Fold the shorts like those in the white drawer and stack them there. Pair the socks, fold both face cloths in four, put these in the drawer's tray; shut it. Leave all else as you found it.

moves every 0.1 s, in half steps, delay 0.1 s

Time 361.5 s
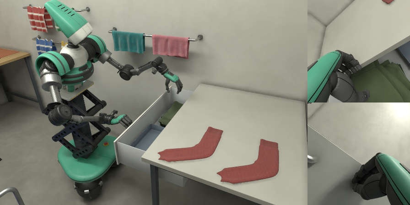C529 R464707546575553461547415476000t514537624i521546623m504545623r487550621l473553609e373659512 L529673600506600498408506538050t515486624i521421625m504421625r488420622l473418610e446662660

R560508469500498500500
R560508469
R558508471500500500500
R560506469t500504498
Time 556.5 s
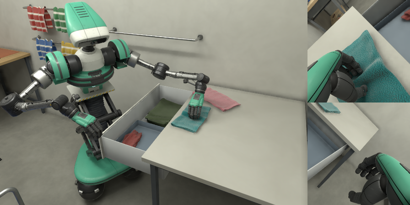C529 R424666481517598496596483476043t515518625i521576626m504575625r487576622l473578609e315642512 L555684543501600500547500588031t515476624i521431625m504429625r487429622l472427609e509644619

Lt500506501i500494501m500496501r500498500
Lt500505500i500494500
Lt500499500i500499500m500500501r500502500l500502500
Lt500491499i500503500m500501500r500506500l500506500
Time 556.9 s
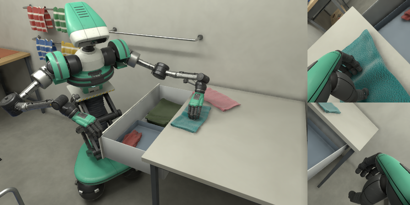C529 R424666481517598496596483476043t515518625i521576626m504575625r487576622l473578609e315642512 L555684543501600500547500588041t515482624i521426625m504425625r487425622l472423609e509644619

L502508501t501480496i500509499m500504499
Lt503470491i499515497m500507498
Lt503469488i499518495m500509498r500503500l500503500
Lt502482494i500512497m500507499r500504500l500504500
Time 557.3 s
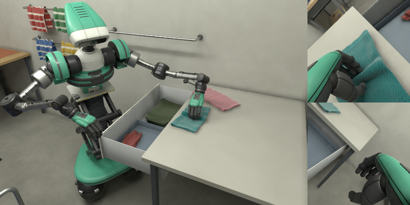C529 R424666481517598496596483476043t515518625i521576626m504575625r487576622l473578609e315642512 L555684543501600500547500588012t516460620i521435624m504431623r487431622l472429609e509644618

L500508503t501492498i500509498r500504500l500504500
Lt501495499i500508499m500504500r500503500l500504500
Lm500504500r500503500l500504500
Lt501495499r500503500
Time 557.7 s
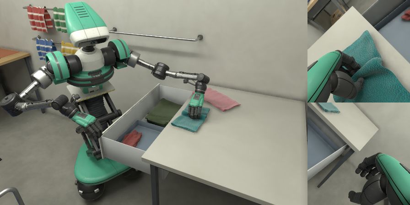C529 R424666481517598496596483476043t515518625i521576626m504575625r487576622l473578609e315642512 L555684543501600499547500588009t516458620i521436624m504433624r487435622l472434609e509644619

L500508503502500501500t501491497i500510497m500505499r500503500l500502500
Lt503480491i499516495m500508498
Lt503475487i499519493m501510497r500502500l500501500
Lt504471484i499521492m501511497l500501500
L502510501t505471483i500523491m501511496r500502500l500502500
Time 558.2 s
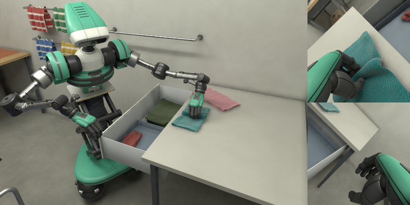C529 R424666481517598496596483476043t515518625i521576626m504575625r487576622l473578609e315642512 L555684543500600499547500588006t515457620i520437625m504436624r487439622l473437609e509644618

Lt505470483m500512496r500502500l500502500
L500508503t505470482i499524490r500503500l500502500
Lm500512496l500502500
Lt504469481m500513495
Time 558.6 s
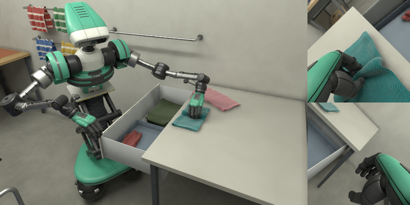C529 R424666481517598496596483476043t515518625i521576626m504575625r487576622l473578609e315642512 L555684543500600499547500588005t517457621i525438625m504436625r487440622l473439609e509644618

hold
Lr500502500l500501500
hold
Li495524490
hold
Lt502468481
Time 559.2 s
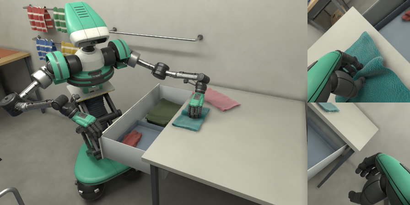C529 R424666481517598496596483476043t515518625i521576626m504575625r487576622l473578609e315642512 L555684543500600499547500588004t520457621i529439625m503438624r487442622l473441609e509644618

Li490522491m501512495r500501499l500501500
hold
Lt501467480r500502500l500501500
Ll500501500
Lm501512495
Li490523490
L500500500500500500500t501466480
L500496500
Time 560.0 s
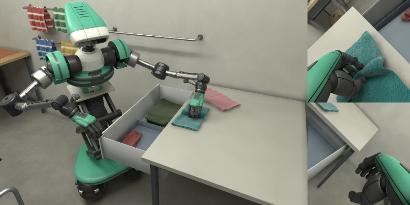C529 R424666481517598496596483476043t515518625i521576626m504575625r487576622l473578609e315642512 L555684543500600500547500588003t519457621i527439625m503439624r487444622l473442609e509644618

L502492501t503467480i494526489l500501500
L502478501t503467479m502513495r500501500
L499464502
L499458502503500500500t503466479i495527488l500501500
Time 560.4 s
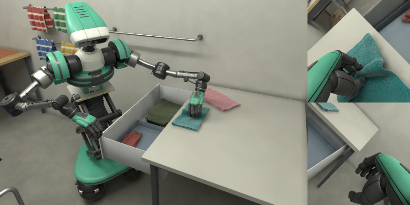C529 R424666481517598496596483476043t515518625i521576626m504575625r487576622l473578609e315642512 L555679543500600499547500588003t518457621i525438626m504439625r487445622l473443609e510643619

L499458502r500501500
L497458500
L497458500
L499460502i499528488
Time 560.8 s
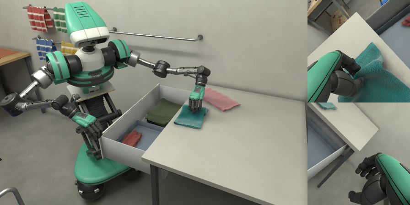C529 R424666481517598496596483476043t515518625i521576626m504575625r487576622l473578609e315642512 L555672544500600501547499588003t516456621i520437626m503439625r487446622l473444609e510641618

L500458500
L497460500
L496460499
L496460502500498500500
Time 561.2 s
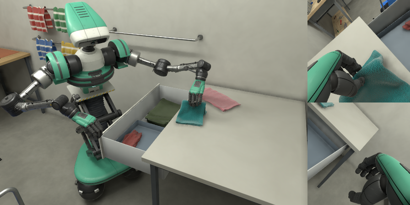C529 R424666481517598496596483476043t515518625i521576626m504575625r487576622l473578609e315642512 L554662544500600500547500588003t518456622i522438626m504439625r487446622l473444609e512637618

L494458501
L494458501500498500500
L492460501
L492460501500498500500
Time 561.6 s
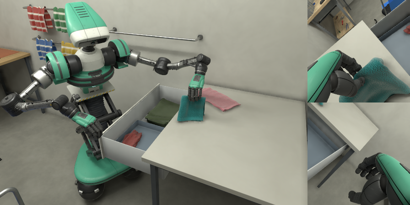C529 R424666481517598496596483476043t515518625i521576626m504575625r487576622l473578609e315642512 L553653544500600500546500589003t517456622i522438626m504439625r487446622l473444609e512634617

L490462500500496500500
L492468501
L494476501
L496486499
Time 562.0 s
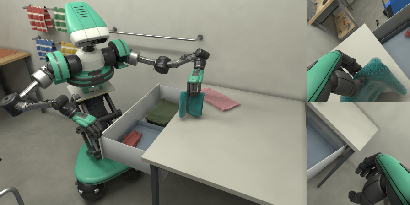C529 R424666481517598496596483476043t515518625i521576626m504575625r487576622l473578609e315642512 L551647544500600500545500590003t517456622i523438626m504439625r487446622l473444609e513633617

Lm501514494
hold
hold
Lr500501499
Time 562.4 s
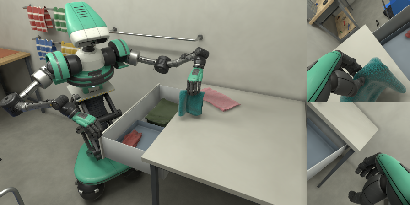C529 R424666481517598496596483476043t515518625i521576626m504575625r487576622l473578609e315642512 L551646544500600500545500590003t517457622i522438626m503439625r487446622l473444609e513632617

hold
L500498500
hold
hold
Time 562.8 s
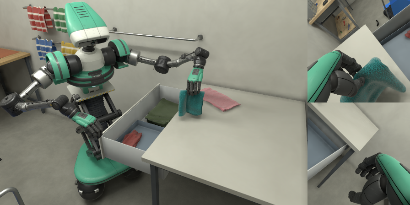C529 R424666481517598496596483476043t515518625i521576626m504575625r487576622l473578609e315642512 L551646544500600500545500590003t517457622i522438626m503439625r487447621l473444609e513632617

hold
hold
hold
hold
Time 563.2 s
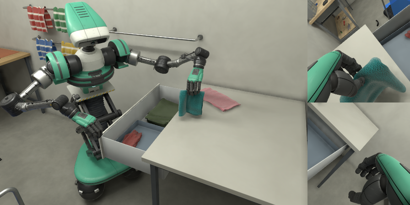C529 R424666481517598496596483476043t515518625i521576626m504575625r487576622l473578609e315642512 L551646544500600500545500589003t517457622i522438626m503439625r487447621l473444609e513632617

hold
hold
hold
L497500500500498500500
L483500496500492500500
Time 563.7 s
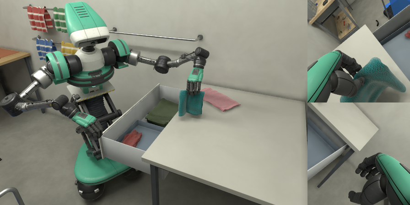C529 R424666481517598496596483476043t515518625i521576626m504575625r487576622l473578609e315642512 L551646544500600500545500589003t517457622i522438626m503439625r487447621l473444609e513632617

L467500491500486500500
L448498483500478500500t504465478
L436500479500472500500e497530532
L431500476500470500500
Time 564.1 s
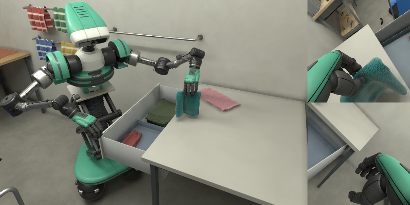C529 R424666481517598496596483476043t515518625i521576626m504575625r487576622l473578609e315642512 L545646542500600500535499594003t517457622i522438626m503439625r487447621l473444609e512637621

L432502474500470500500l500501500
L435502474499468502500
L435502474499468502500
L437502475500470500500
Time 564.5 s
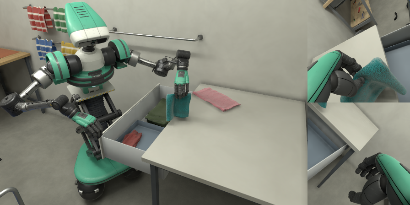C529 R424666481517598496596483476043t515518625i521576626m504575625r487576622l473578609e315642512 L529646535500600500510500599003t516457622i523438626m503439626r487446621l473445609e511643625

L438502473500470500500
L439502472499468502500
L440504470499468502500
L440508467498468499500
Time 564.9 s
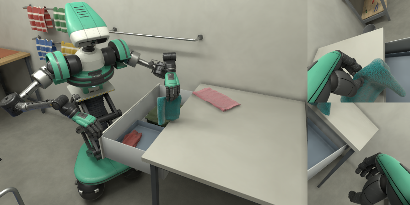C529 R424666481517598496596483476043t515518625i521576626m504575625r487576622l473578609e315642512 L516647529500600500488500599003t515457622i523439626m503438626r487446621l473445609e509646622

L436512462500468497500r500501500
L433520460500468497500
L433528460498468499500
L437532461497468498500i497527488
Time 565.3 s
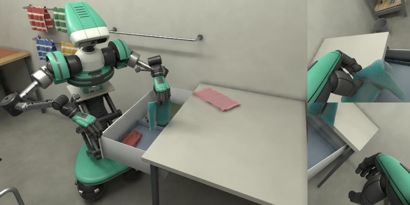C529 R424666481517598496596483476043t515518625i521576626m504575625r487576622l473578609e315642512 L504650522501600500467500595003t514457622i523439626m503438626r487446622l473445609e507648616

L442536464497468498500
L452540471498468499500m501516493
L465544477500470497500
L479548488496476492500
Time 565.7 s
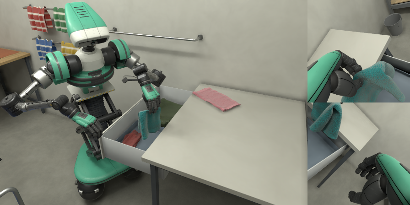C529 R424666481517598496596483476043t515518625i521576626m504575625r487576622l473578609e315642512 L491659514502600499444502583003t513457622i522439626m503437626r487446622l473445609e500653605

L491554496492486487500
L497564500490494483500
L499572502489498480500i498527488
L500574503489500480500e497522535
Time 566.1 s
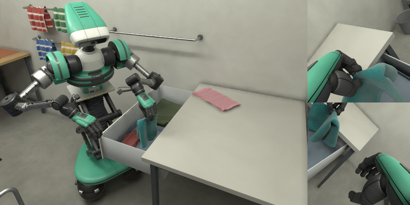C529 R424666481517598496596483476043t515518625i521576626m504575625r487576622l473578609e315642512 L489670512511599494437511577003t512456621i522439626m502437626r487446622l473445609e498657608

L502570501488500479500e497518532
L506560499486500475500i499528487m503517492e494518525
L508552496485500472500e493518520
L513546495485500472500
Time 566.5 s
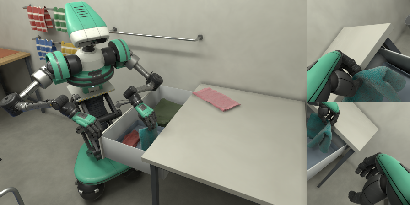C529 R424666481517598496596483476043t515518625i521576626m504575625r487576622l473578609e315642512 L490684512527595486440528575003t511456621i521439626m502437627r487446622l473445609e497662614

L517538493485500472500t509465479
L516530492487500476500
L513520492490500483500l499501500
L507510497494500491500r500502500
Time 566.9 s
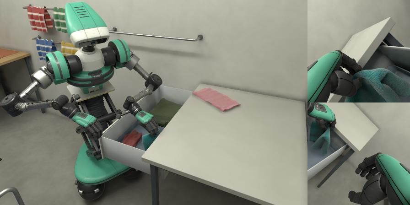C529 R424666481517598496596483476043t515518625i521576626m504575625r487576622l473578609e315642512 L495693510546586476448548571003t512455621i522439627m504436627r487446622l473445609e495665617

L503502500
hold
Lm501519492
hold
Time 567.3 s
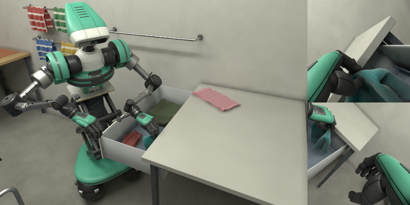C529 R424666481517598496596483476043t515518625i521576626m504575625r487576622l473578609e315642512 L495694510548584475449550570003t512455621i522439627m504436627r487446623l472446609e495665617

Lm501519491r501502499
Lr501503499
Lm502519491
Lt509465478
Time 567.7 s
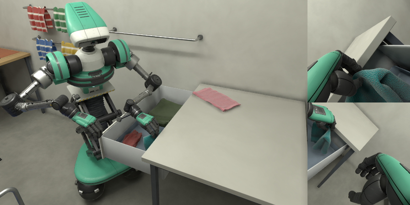C529 R424666481517598496596483476043t515518625i521576626m504575625r487576622l473578609e315642512 L495694510548584475449550570003t512455621i522439627m502436628r487446622l472446609e495665617

hold
hold
hold
hold
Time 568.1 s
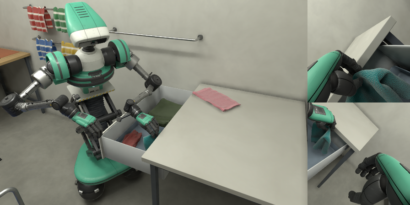C529 R424666481517598496596483476043t515518625i521576626m504575625r487576622l473578609e315642512 L495694510548584475449550570003t512455621i522439627m503436628r488447622l472446609e495665617

hold
hold
hold
hold
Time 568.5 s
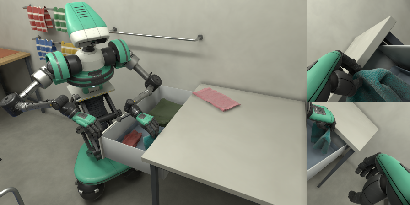C529 R424666481517598496596483476043t515518625i521576626m504575625r487576622l473578609e315642512 L495694510548584475449550570003t512455621i522439627m503436628r488447622l472446609e495665617

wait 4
L497498500502500504500
L496498502505500511500
L493496503508500516500
L492496504511500520500
L492496504511500523500
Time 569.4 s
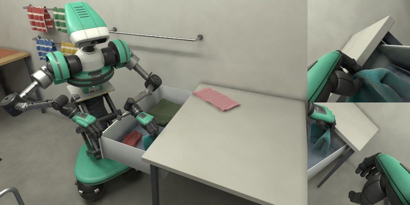C529 R424666481517598496596483476043t515518625i521576626m504575625r487576622l473578609e315642512 L495694510542588478446544572003t512455621i522439627m503436628r488447622l472446609e495665617

L492498504513500524500
L492498504513500524500
L492498504512500521500e504490491
L492496504512500521500
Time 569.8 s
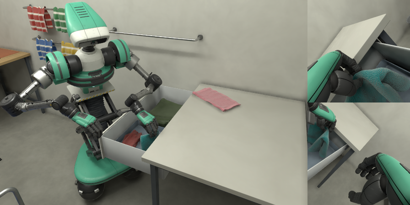C529 R424666481517598496596483476043t515518625i521576626m504575625r487576622l473578609e315642512 L492694511526595486440527575003t512456622i522439626m503436627r488447622l472446609e496664616

L492496504511498523500
L492498504513500524500l500501500
L492498504511500523500
L493498503509500519500
